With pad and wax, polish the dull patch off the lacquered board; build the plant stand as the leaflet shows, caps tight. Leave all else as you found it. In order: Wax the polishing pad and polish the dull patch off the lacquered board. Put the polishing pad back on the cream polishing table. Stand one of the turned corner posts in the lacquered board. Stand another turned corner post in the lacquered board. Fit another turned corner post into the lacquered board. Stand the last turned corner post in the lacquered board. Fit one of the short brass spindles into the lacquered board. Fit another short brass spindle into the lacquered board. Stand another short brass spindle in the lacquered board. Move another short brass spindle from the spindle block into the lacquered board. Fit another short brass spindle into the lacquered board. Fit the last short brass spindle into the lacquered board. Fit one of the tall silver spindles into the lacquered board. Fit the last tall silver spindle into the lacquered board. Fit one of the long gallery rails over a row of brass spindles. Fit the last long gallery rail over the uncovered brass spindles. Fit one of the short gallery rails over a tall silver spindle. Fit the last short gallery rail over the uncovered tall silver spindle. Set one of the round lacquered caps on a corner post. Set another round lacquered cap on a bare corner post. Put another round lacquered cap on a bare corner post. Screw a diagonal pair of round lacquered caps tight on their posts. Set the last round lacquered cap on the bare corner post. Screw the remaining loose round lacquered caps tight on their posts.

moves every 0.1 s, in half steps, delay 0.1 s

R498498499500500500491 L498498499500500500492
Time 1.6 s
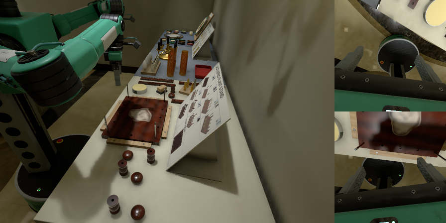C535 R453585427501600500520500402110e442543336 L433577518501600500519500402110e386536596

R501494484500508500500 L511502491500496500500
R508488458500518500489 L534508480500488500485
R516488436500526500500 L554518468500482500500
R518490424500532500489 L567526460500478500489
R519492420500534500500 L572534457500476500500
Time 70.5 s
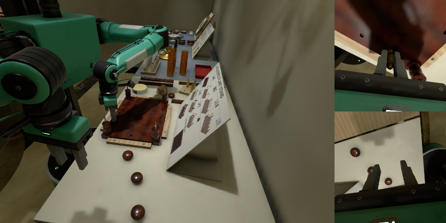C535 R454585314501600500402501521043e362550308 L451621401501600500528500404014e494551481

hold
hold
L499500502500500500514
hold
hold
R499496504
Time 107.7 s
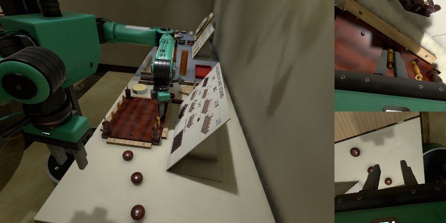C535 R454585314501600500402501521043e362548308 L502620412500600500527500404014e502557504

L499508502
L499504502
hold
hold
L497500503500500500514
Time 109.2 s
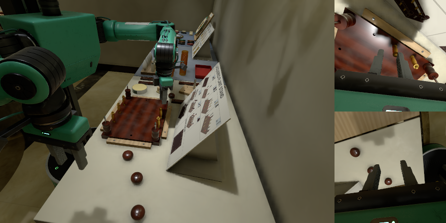C535 R453585314501600500402501521043e361548308 L505605419501600500527499404028e503550510

L555492591
L561494587
L564498584
L569500581500500500503
L572502578e494502553
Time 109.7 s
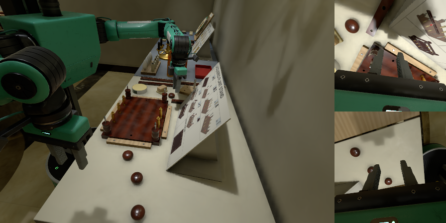C535 R454585314501600500402501521043e361548308 L522603443500600500527500404028e503549531

L575504577e494498542
L576504573
L579504570
L580504568
L581506566
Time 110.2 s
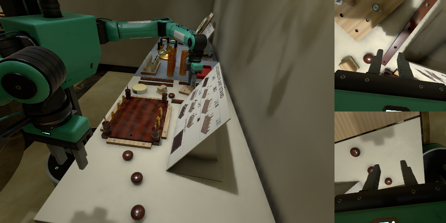C535 R454585314501600500402501521043e362549308 L543605462500600500527500404031e502551544

L583506565e501506503
L583508561e502500494
L578510555
L569512545
L560510536
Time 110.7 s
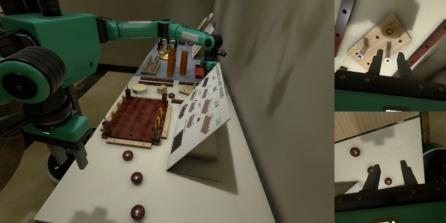C535 R454585314501600500402501521043e361548308 L565607478500600500527500404031e501552546

L542508525
L517504512
hold
L497498501
hold
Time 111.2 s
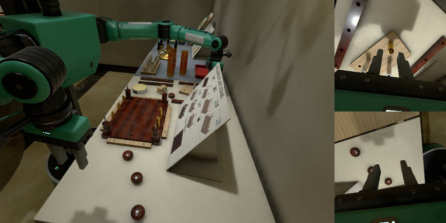C535 R454585314501600500402501521043e361548308 L572609483500600500527500404031e502554543

hold
hold
L496498499
hold
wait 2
L499522502
